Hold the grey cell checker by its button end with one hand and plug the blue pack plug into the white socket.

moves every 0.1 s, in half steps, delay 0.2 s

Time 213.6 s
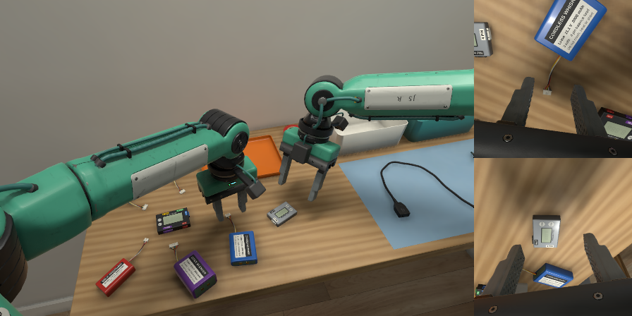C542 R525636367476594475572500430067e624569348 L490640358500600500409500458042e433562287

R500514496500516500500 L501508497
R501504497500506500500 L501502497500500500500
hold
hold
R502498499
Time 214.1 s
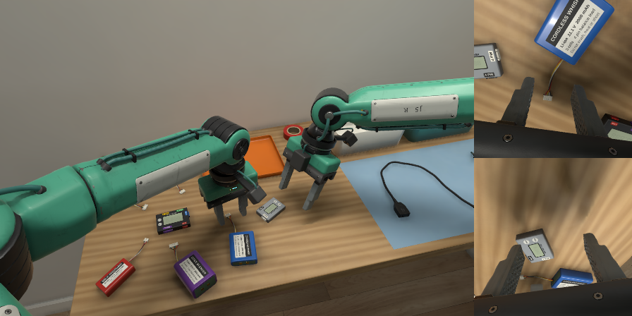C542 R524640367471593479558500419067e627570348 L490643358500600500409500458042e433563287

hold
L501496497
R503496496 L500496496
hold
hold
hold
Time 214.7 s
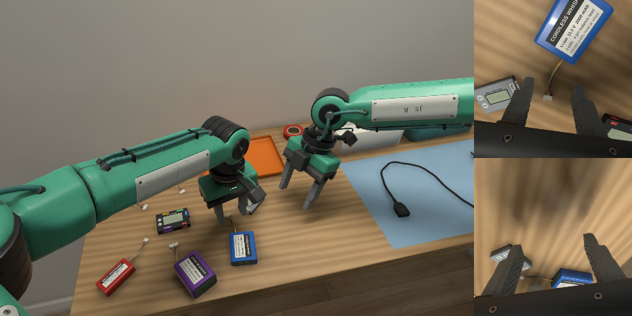C542 R524640367471593479558500419067e628570348 L490642358500600500409500458042e433563287

R482494509500496500500 L502498499
R464488522500488500500
R443490533500478500500
R431498540500470500500
R435506535502470499500
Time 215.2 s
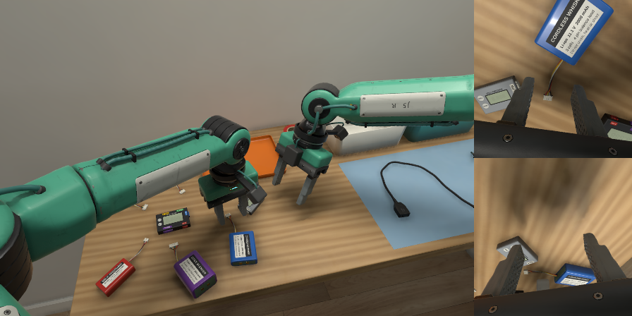C542 R519638370472593477563500423067e623571348 L490642358500600500409500458042e433563287

R451512527503474501500
R468514517501480502500
R485516510500488500500
R496510505502494499500
hold
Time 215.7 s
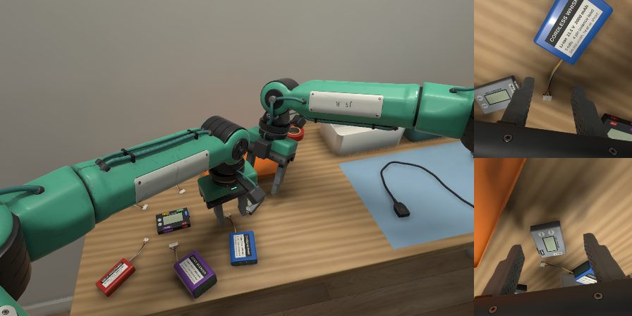C542 R505641378478593471580500439067e599576347 L490642358500600500409500458042e433563287

hold
hold
R499500498500500500484 L502500499500500500480
R497504495 L501502502
R496506493 L500506504
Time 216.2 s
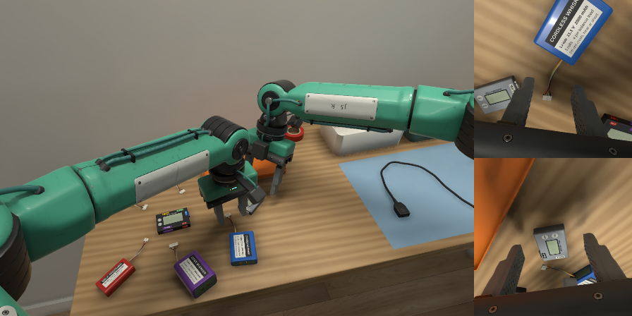C542 R505642379479593471581500441067e596577346 L490642358500600500409500458042e433563287

R497508495 L500508504500498500500
R498508496501500502500 L501508502
R498508496 L501506502
R499506498 L501506502
R501508497 L501508502
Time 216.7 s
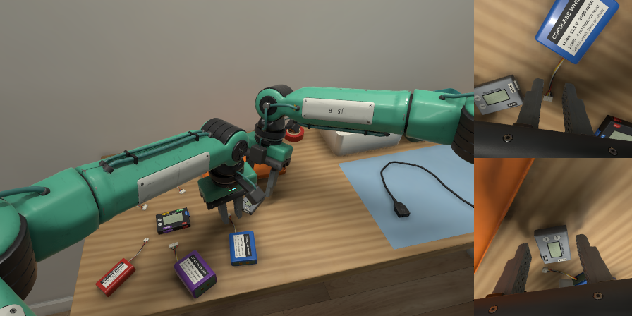C542 R504645378479593471581500441051e595579346 L490645359500600500410500457022e434564288

R501508497 L501508502
R500510496 L501506502500498500500
R500510496 L501506502
R501508497 L501508502
R502508499 L501508502
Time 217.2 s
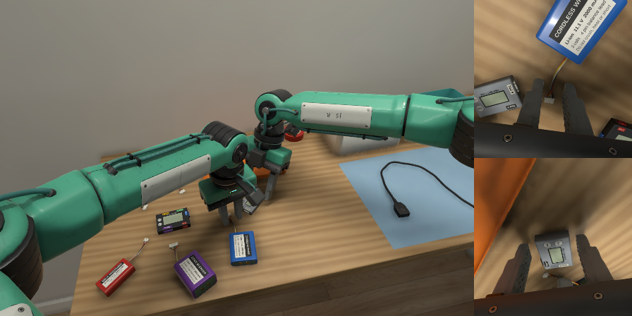C542 R503648377479593471581500441051e595580346 L490647360500600500410500456022e434565289

R501506497 L499508503
R501504497 L499506503
L500506500
L500504500
L500502500
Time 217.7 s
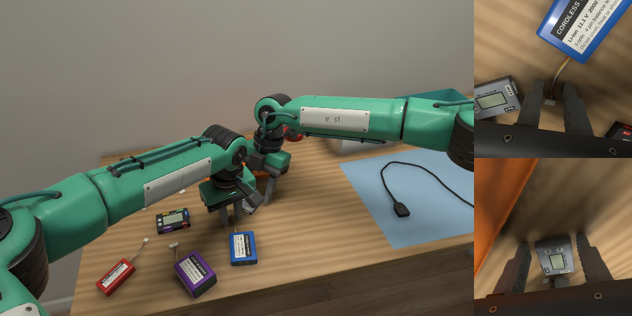C542 R503650378479593471581500441051e594582345 L490650361500600500410500456022e435567289

L500500500
L500502500
L501502502
L501502502
L501498497
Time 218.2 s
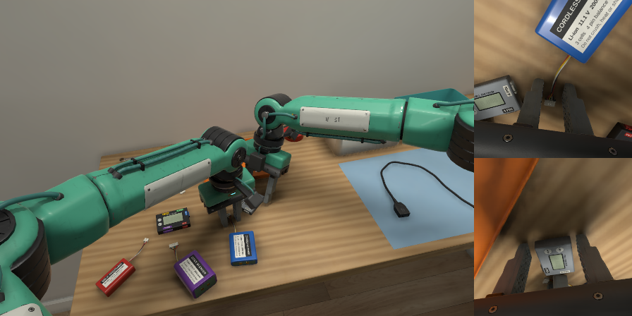C542 R503650377479593471581500441051e594582345 L489651362500600500410500456022e435568290

hold
hold
L502498499
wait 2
R503498496500500500460 L502498499500500500478
R501498497500500500460
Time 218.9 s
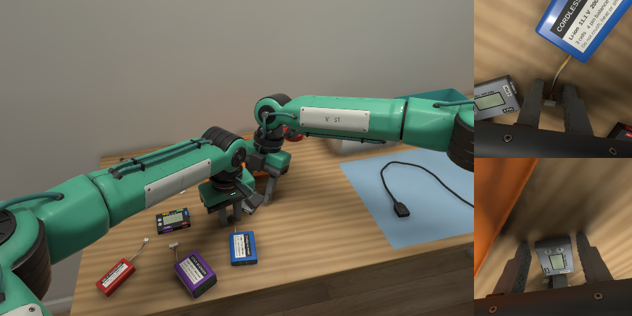C542 R503650378479593471581500441051e594582345 L489651362500600500410500456022e435568290

R502498499500500500490
R502498499500500500490
R504498498500500500490
hold
hold
R501498497
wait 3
R504498498501502502500 L505492497500510500500
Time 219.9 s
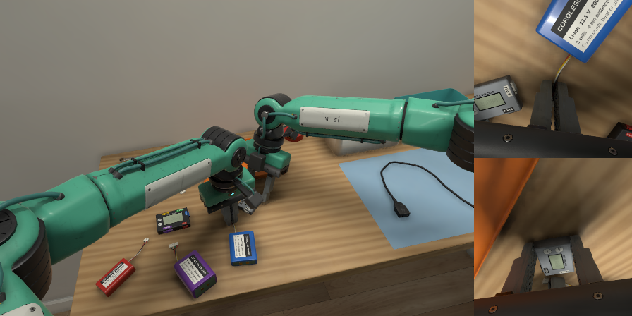C542 R503650377479593471581500441039e594582345 L489651362500600500410500456005e435568290

R505496497501504502500 L510488497500524500500
R507496496500506500500 L513488495501540502500
R507496496500506500500 L513492495501554502500
R508496498500506500500 L513494495500560500500e508502507
R508496498500508500500 L512494498500562500500e508502507
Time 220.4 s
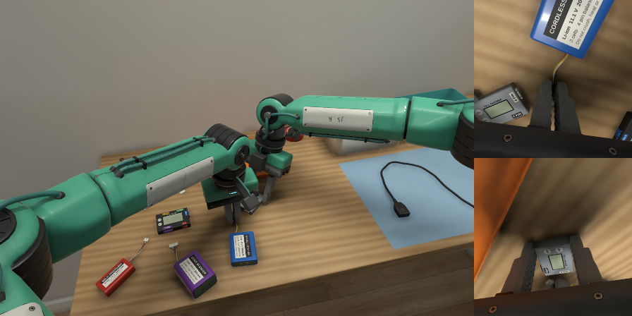C542 R504650377478593472579500438039e596581346 L491649361500600500403500477005e435568290

R509496495500508500500 L512494498500562500500e509506509
R509496495500506500500 L512496496498560501500e508506507
R508496498500508500500 L510498497500560500500e508504507
R507494496500508500500 L510496497500560500500
R507496496500506500500 L507496496500550500500
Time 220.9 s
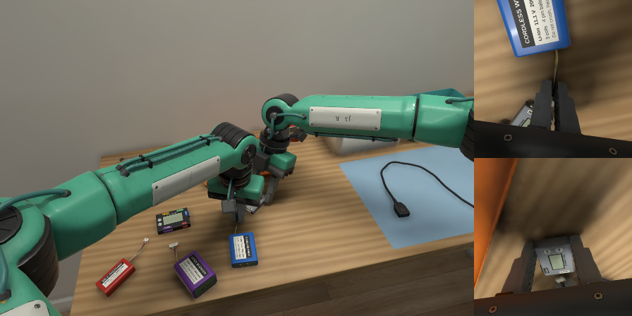C542 R505649377476593474574500433039e599580347 L494648361500600500406500535005e437568291

R507496496500504500500 L507498496500540500500
L505500497500530500500
R504496498500502500500 L504500500500522500500
hold
hold
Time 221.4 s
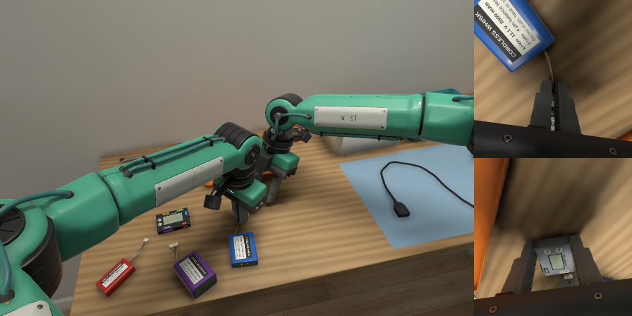C542 R507649377475593475571500430039e602580347 L496648361500600500427500568005e437569291

hold
R503498496
R503498494
R502498492
R500496491
R500496491
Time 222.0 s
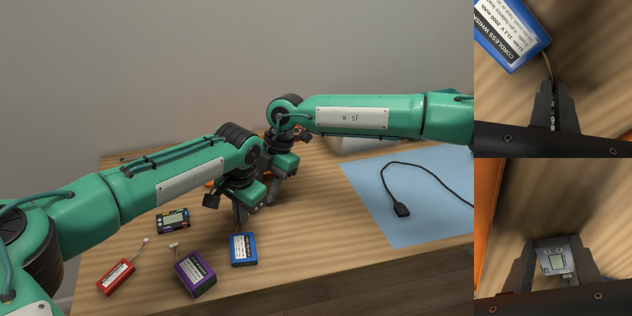C542 R507649376475593475571500430039e603580347 L496648361500600500429500570005e437570291

R498498492
R497498495 L501498497501502502500
R497498495
R497498495
R499498494 L504498498
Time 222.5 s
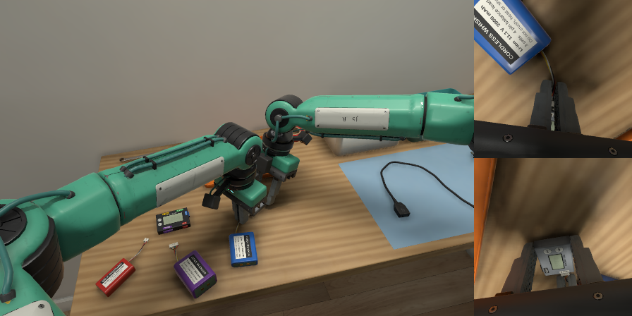C542 R506649375475593475571500430039e603579347 L496648361499600500429499571005e437569291

R496498493 L504498500
R495498491 L506498503
R492498489 L510498506
R490496485 L511496508
R488496482 L514494509
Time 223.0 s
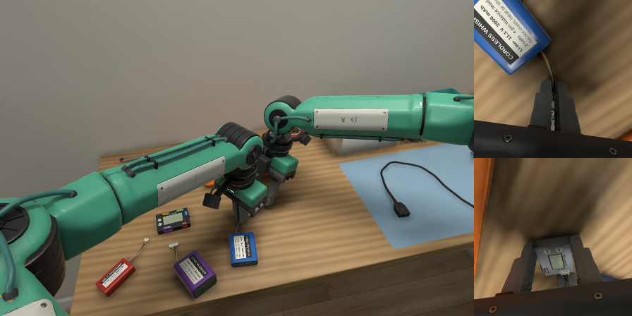C542 R506649374475594476571500429039e602579347 L496649361498600499429499570005e437569292

R488498482497498504500 L516494509
R487498480 L517496511
R502498499500500500500 L502498499500500500500
R500498496497500504500 L501496497503500496500
hold
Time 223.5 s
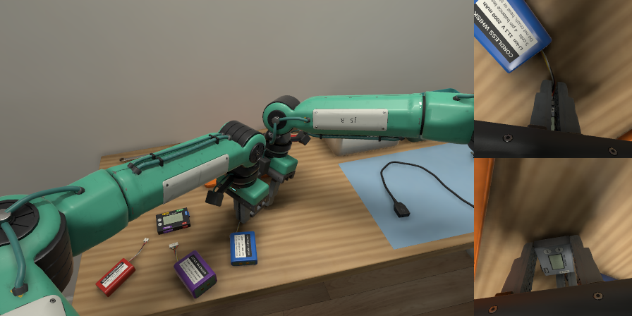C542 R505648374477595477571501429039e602578347 L496649362497600498429499570005e439570293

hold
hold
hold
R504498498498498501500 L503496496504500498500
L500496496
hold
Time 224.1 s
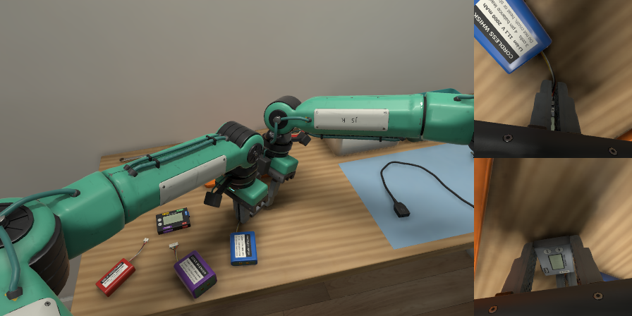C542 R505648374475594476571501429039e603579347 L496649361499600499429500570005e438570292

R504498500
hold
hold
R502502499 L499500498
R502504499 L500504500
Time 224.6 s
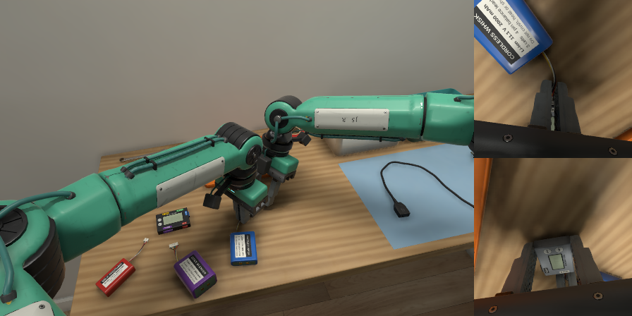C542 R505648374474593475571500430039e603579347 L496648361500600501429499570005e437570291

R502506499 L502506499
R501506497500500500513 L501504497500500500510
L501502497
hold
hold
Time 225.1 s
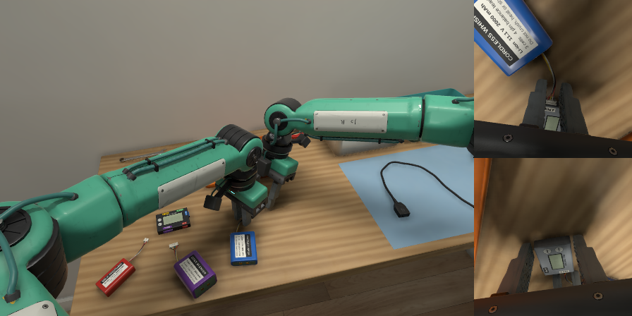C542 R505650374475593475571500430052e602580347 L496650361500600500429500570015e437571292

L502496499
R502488499 L501488497
R504476500 L501476497
R507456501 L496456493
R508440502 L492442489500500500525
R506432503 L487436484e488468486
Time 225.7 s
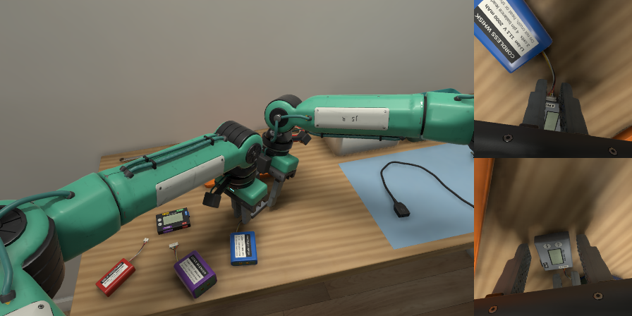C542 R506647374475593475571500430052e603579347 L496647361500600500429500570015e437570291

R507434505 L485438481e487468484
R509442504 L484448479e486472483
R509450504 L485456481e487482484
R506462503 L488466486
R505472502 L492478489
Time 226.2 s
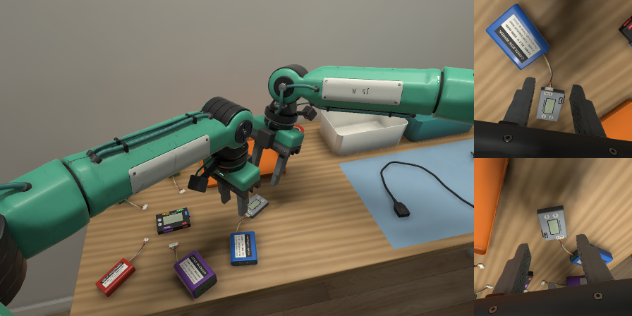C542 R508630376475593475571500430052e605571347 L492631357500600501429499570040e432561286

R504484498 L496488493
hold
hold
R502500499
hold
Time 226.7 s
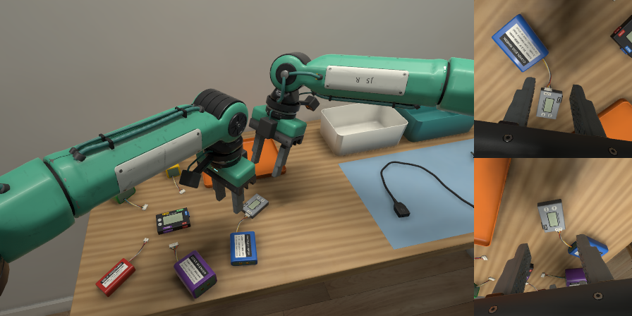C542 R508626376475593475571500430052e606568347 L490627355500600500429500570040e430559284

hold
hold
hold
hold
hold
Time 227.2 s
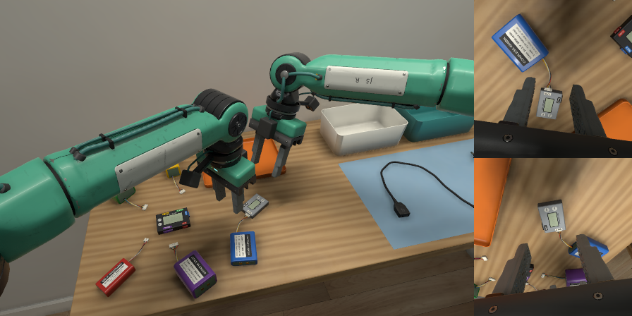C542 R508626377475593475571500430052e606568347 L490627355500600500429500570040e430559284

done
